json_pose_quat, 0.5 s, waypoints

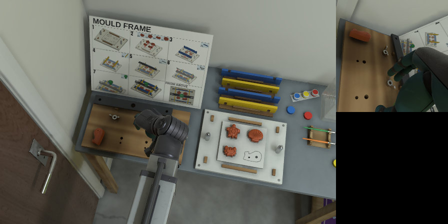R 610 69 88, 0 -1 -100, 57 82 -1, 54, tips 15 13 122, 24 82 123, 6 82 123, -9 31 79, -18 32 71. Base. Camera 165 -93 1318, 40 8 -92, 18 -98 -1
{"arm": {"position": [0.610, 0.069, 0.088], "rotation": [0.002, 0.301, 0.954, -0.005], "gripper": 0.054, "thumb": [0.015, 0.013, 0.122], "index": [0.024, 0.082, 0.123], "middle": [0.006, 0.082, 0.123], "ring": [-0.009, 0.031, 0.079], "little": [-0.018, 0.032, 0.071]}, "base": [0.000, 0.000, 0.000]}

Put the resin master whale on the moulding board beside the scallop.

{"arm": {"position": [0.606, 0.244, 0.064], "rotation": [0.000, 0.087, 0.996, 0.000], "gripper": 0.055, "thumb": [0.015, 0.014, 0.122], "ring": [-0.009, 0.031, 0.078]}}
